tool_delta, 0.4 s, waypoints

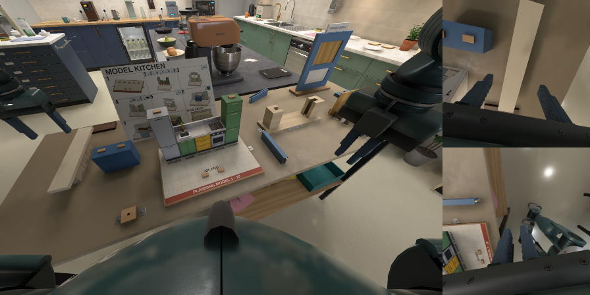R 265 235 201, 0 100 1, 49 1 -87, 16. L -533 300 348, 0 100 -1, -95 0 -32, 78. Base. Head 0 47. Camera 468, 0 73 68, 100 0 0

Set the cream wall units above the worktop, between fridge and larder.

R500500500 L493499616499499501500 B500500500
